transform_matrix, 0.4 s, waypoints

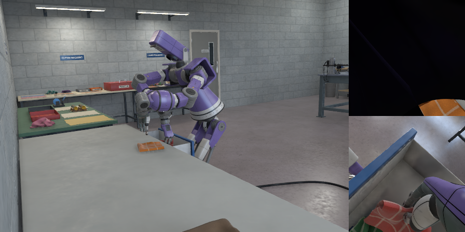R 274 71 727, 5 -51 -86, -7 85 -51, 0, tips 13 49 120, 23 56 126, 4 59 126, -13 51 122. L 515 309 888, -2 -5 -100, 33 94 -5, 47, tips 15 -16 124, 21 -77 126, 4 -78 125, -12 -78 122. Base. Camera 1126 1773 1257, -47 -86 -18, -87 48 -5
right matrix: -0.996 -0.075 0.051 0.274 -0.091 0.854 -0.512 0.071 -0.005 -0.515 -0.857 0.727; gripper: 0.000; thumb: 0.013 0.049 0.120; index: 0.023 0.056 0.126; middle: 0.004 0.059 0.126; ring: -0.013 0.051 0.122
left matrix: -0.942 0.335 -0.024 0.515 0.335 0.941 -0.048 0.309 0.007 -0.053 -0.999 0.888; gripper: 0.047; thumb: 0.015 -0.016 0.124; index: 0.021 -0.077 0.126; middle: 0.004 -0.078 0.125; ring: -0.012 -0.078 0.122
base: 0.000 0.000 0.000

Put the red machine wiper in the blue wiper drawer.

right matrix: -0.996 -0.079 0.045 0.274 -0.091 0.859 -0.504 0.079 0.001 -0.506 -0.863 0.720; thumb: 0.019 0.071 0.108; index: 0.020 0.035 0.116; middle: 0.005 0.048 0.121; ring: -0.013 0.050 0.121
left matrix: -0.944 0.330 -0.023 0.516 0.331 0.942 -0.048 0.308 0.006 -0.053 -0.999 0.887; gripper: 0.046; index: 0.021 -0.076 0.125; middle: 0.004 -0.077 0.126
